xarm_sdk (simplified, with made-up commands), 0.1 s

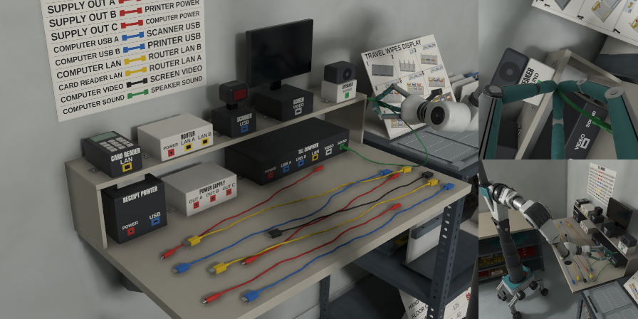R 344 -816 1039, 71 -68 -18, -13 13 -98, 3, tips 0 -10 200, 6 3 200, -6 3 200. Base. Camera 107 860 1621, 35 -84 -42, -93 -38 -1
arm.set_servo_cartesian([343.7, -815.7, 1039.0, -100.6, 0.2, -134.1])
arm.set_gripper_position(13)
arm.move_thumb(0.0, -9.6, 199.6)
arm.move_index(5.6, 3.0, 199.8)
arm.move_middle(-6.3, 3.2, 200.4)
base.move(0.0, 0.0, 0.0)

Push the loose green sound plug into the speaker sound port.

arm.set_servo_cartesian([371.3, -811.0, 1039.7, -100.3, 0.1, -133.0])
arm.set_gripper_position(0)
arm.move_thumb(0.0, -2.9, 197.8)
arm.move_index(1.2, -1.3, 198.0)
arm.move_middle(-1.0, -1.4, 197.9)
